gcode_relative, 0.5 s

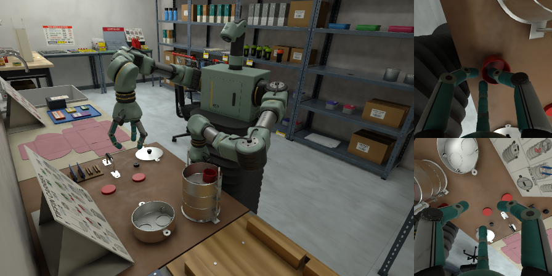R 571 -83 1110, 0 0 -100, 13 -99 0, 59, tips 0 -38 147, 32 19 146, -32 19 146. L 314 16 883, 0 0 -100, 99 12 0, 20, tips 0 18 147, 15 -9 146, -16 -8 147. Base. Camera 1037 555 1499, -74 -51 -43, -58 81 4

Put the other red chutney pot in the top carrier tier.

T1 G91 G1 X0.0 Y0.0 Z0.0 A0.0 B0.0 C0.0 S59.0
T2 G91 G1 X0.0 Y0.0 Z0.0 A0.0 B0.0 C0.0 S3.1
T2 M100 (thumb) 0.0 -10.0 0.1
T2 M100 (index) -6.9 4.3 0.2
T2 M100 (middle) 8.7 3.8 0.0
